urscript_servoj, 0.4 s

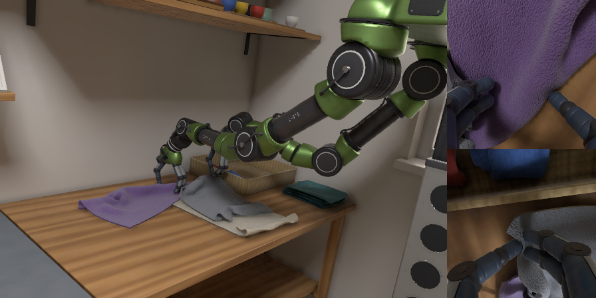R joints -16 31 75 -13 -63 -158, 715 -52 70, 9 6 -99, -99 6 -8, 0, tips 0 -8 142, 12 9 145, -12 9 145. L joints -10 45 45 -16 -55 -153, 771 128 26, -3 0 -100, 98 21 -3, 66, tips 0 42 145, 12 -41 146, -12 -41 146. Torso joints 588. Base. Camera -284 1087 533, 63 -74 -23, -73 -67 13
servoj([-0.2877, 0.5414, 1.3150, -0.2199, -1.0974, -2.7528]) # right
rq_move(255) # right
set_thumb([0.000, -0.008, 0.142]) # right
set_index([0.012, 0.009, 0.145]) # right
set_middle([-0.012, 0.009, 0.145]) # right
servoj([-0.1691, 0.7870, 0.7833, -0.2870, -0.9566, -2.6700]) # left
rq_move(122) # left
set_thumb([0.000, 0.042, 0.145]) # left
set_index([0.012, -0.041, 0.146]) # left
set_middle([-0.012, -0.041, 0.146]) # left
set_torso([0.588])
set_base([0.000, 0.000, 0.0000])

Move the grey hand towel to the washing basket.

set_thumb([0.000, 0.006, 0.135]) # right
set_index([0.012, -0.002, 0.140]) # right
set_middle([-0.012, -0.003, 0.140]) # right
servoj([-0.1699, 0.7809, 0.7942, -0.2879, -0.9610, -2.6704]) # left
set_index([0.012, -0.040, 0.147]) # left
set_middle([-0.012, -0.040, 0.147]) # left
set_base([0.000, 0.000, -0.0003])
